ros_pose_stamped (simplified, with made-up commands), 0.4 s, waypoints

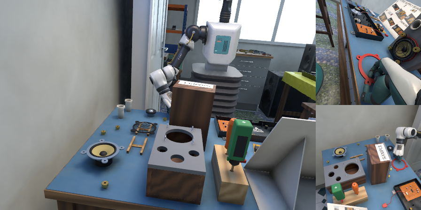R 451 -239 -3, -12 10 -99, 63 77 0, 11, tips 18 25 107, 18 60 109, 6 44 67, -10 41 59, -21 41 54. Base. Camera 1480 -228 456, -93 -9 -36, -13 99 7
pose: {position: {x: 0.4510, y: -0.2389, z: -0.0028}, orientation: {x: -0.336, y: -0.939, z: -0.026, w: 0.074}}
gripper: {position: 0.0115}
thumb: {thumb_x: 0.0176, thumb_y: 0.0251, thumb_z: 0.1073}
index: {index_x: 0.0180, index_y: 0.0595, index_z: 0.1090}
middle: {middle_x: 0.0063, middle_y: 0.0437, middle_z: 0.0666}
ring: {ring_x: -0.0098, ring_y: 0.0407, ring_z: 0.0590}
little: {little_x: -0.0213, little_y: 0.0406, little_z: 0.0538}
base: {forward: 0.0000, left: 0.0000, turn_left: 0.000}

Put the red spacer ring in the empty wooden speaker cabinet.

pose: {position: {x: 0.4515, y: -0.2383, z: 0.0305}, orientation: {x: -0.336, y: -0.939, z: -0.027, w: 0.074}}
gripper: {position: 0.0090}
thumb: {thumb_x: 0.0166, thumb_y: 0.0252, thumb_z: 0.1053}
index: {index_x: 0.0189, index_y: 0.0546, index_z: 0.1060}
middle: {middle_x: 0.0063, middle_y: 0.0441, middle_z: 0.0634}
ring: {ring_x: -0.0099, ring_y: 0.0416, ring_z: 0.0572}
little: {little_x: -0.0213, little_y: 0.0410, little_z: 0.0523}
base: {forward: 0.0002, left: 0.0002, turn_left: 0.000}
